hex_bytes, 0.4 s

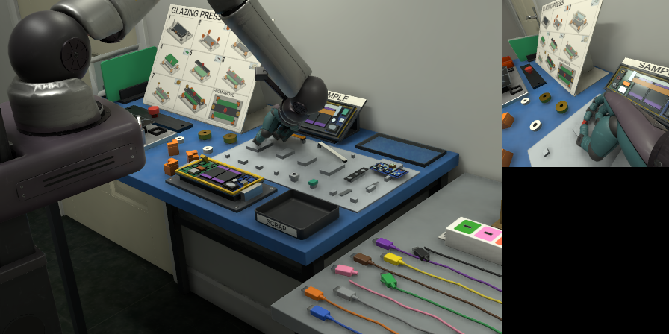R -36 603 1438, -63 76 14, 24 2 97, 2, tips 18 34 106, 19 57 108, 7 45 62, -10 43 56, -22 41 51. Base. Camera 617, -3 42 91, 100 8 0

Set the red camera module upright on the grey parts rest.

7DE80282380180E7DBFFF800800800800800800800800800800800800800800800800800800
